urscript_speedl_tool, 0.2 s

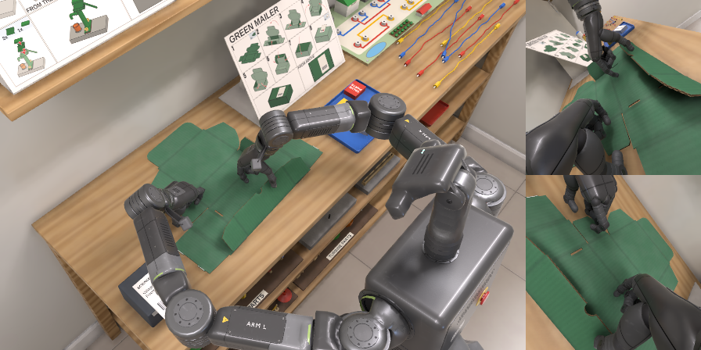R 13 1166 835, 31 94 -14, -87 33 37, 49, tips 18 4 124, 15 91 125, 6 44 74, -10 40 66, -21 39 59. L -173 1184 742, 4 100 8, -56 9 -83, 28, tips 16 -17 107, 16 -76 108, 6 -43 74, -10 -40 66, -21 -39 60. Base. Camera 2018, 1 81 59, 100 -2 0

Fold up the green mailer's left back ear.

speedl(in_tool([0.000, 0.000, 0.000, 0.00, 0.00, 0.00]), a=5) # right
rq_move(111) # right
set_thumb([0.000, 0.000, 0.000]) # right
set_index([0.000, 0.000, 0.000]) # right
set_middle([0.000, 0.000, 0.000]) # right
set_ring([0.000, 0.000, 0.000]) # right
set_little([0.000, 0.000, 0.000]) # right
speedl(in_tool([0.000, 0.002, 0.002, 0.00, 0.00, 0.00]), a=5) # left
rq_move(181) # left
set_thumb([0.000, 0.000, 0.000]) # left
set_index([0.000, 0.000, 0.000]) # left
set_middle([0.000, 0.000, 0.000]) # left
set_ring([0.000, 0.000, 0.000]) # left
set_little([0.000, 0.000, 0.000]) # left
set_base([0.000, 0.000, 0.00])
